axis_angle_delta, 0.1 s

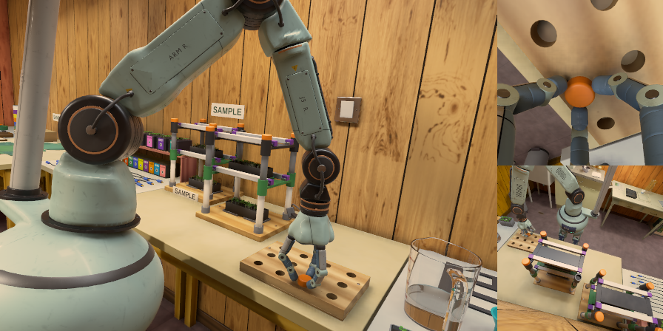R 263 -297 43, 0 0 -100, 50 -87 0, 29, tips 0 -23 145, 19 11 145, -20 11 146. Base. Camera -312 -557 401, 78 60 -19, 62 -78 8

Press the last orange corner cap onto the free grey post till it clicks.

position: 0.0 0.0 0.0; gripper: 0.9; thumb: 0.0 1.0 -0.4; index: -1.4 -0.7 -0.6; middle: 1.3 -0.7 -0.6
base: 0.0 0.0 0.0
